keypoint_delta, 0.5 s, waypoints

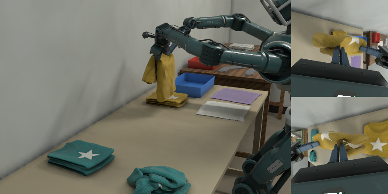R 123 366 1932, -58 73 -35, 12 50 86, 5. L 64 365 1816, -10 73 68, 59 -51 63, 4. Base. Camera 676, 0 30 95, 100 0 0

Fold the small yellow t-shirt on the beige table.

R509505566479489515475482508 L511505566474488507477482514 B500500500
